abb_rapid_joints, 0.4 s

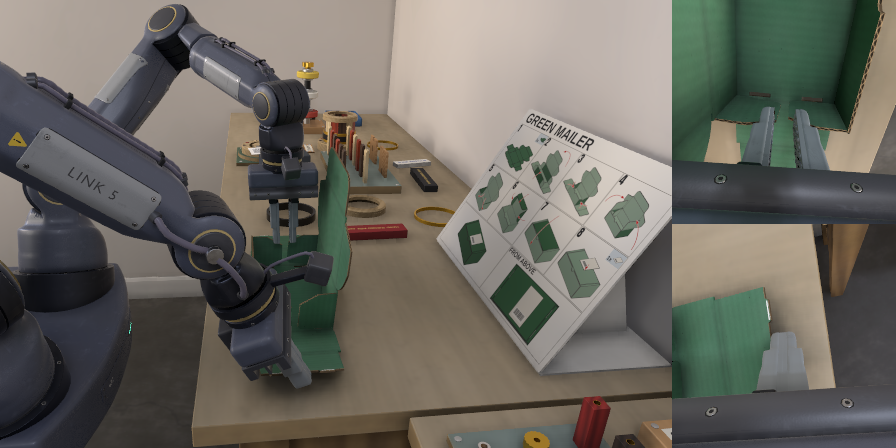R joints 35 8 32 125 -30 23 22, 430 -238 34, 44 15 -89, -7 -98 -21, 0. L joints 16 37 54 100 -48 76 -35, 437 97 64, 3 0 -100, -100 0 -3, 16. Torso joints 393. Base. Camera 372 -760 445, 16 91 -39, 99 -16 4
T_ROB_R: MoveAbsJ [35.4,8.4,31.6,125.1,-29.8,23.3,22.3], vmax, fine, tool0;
T_ROB_R: g_MoveTo 0.0;
T_ROB_L: MoveAbsJ [15.7,36.8,53.7,100.3,-48.3,75.6,-35.0], vmax, fine, tool0;
T_ROB_L: g_MoveTo 16.4;
Set_torso [393.1];
Set_base [0.0,0.0,0.0];

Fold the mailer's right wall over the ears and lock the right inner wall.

T_ROB_R: MoveAbsJ [46.8,9.3,43.0,116.0,-7.6,38.8,4.2], vmax, fine, tool0;
T_ROB_L: MoveAbsJ [15.9,37.5,53.3,100.6,-48.7,74.9,-35.1], vmax, fine, tool0;
T_ROB_L: g_MoveTo 18.5;
Set_base [-0.1,0.1,0.0];
